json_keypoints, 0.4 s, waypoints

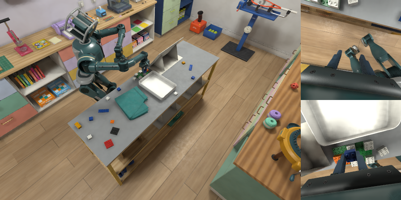R 556 -72 875, 1 1 -100, -78 -63 -1, 30. L 309 -11 909, 0 -1 -100, -78 -63 1, 54. Base. Camera 427 -1406 2114, 9 60 -80, 99 -14 1
{"right": {"points": [554.9, -73.1, 994.6, 575.2, -56.4, 874.8, 535.9, -87.9, 874.3]}, "left": {"points": [309.0, -10.6, 1029.1, 279.7, -34.7, 909.3, 337.6, 12.0, 908.9]}, "base": [0.0, 0.0, 0.000]}

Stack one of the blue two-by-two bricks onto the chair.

{"right": {"points": [554.6, -76.0, 975.8, 571.8, -61.9, 856.0, 538.3, -87.9, 855.6]}, "left": {"points": [309.0, -10.9, 1029.3, 280.2, -35.1, 909.5, 337.5, 12.3, 909.2]}, "base": [-0.3, -0.2, 0.000]}
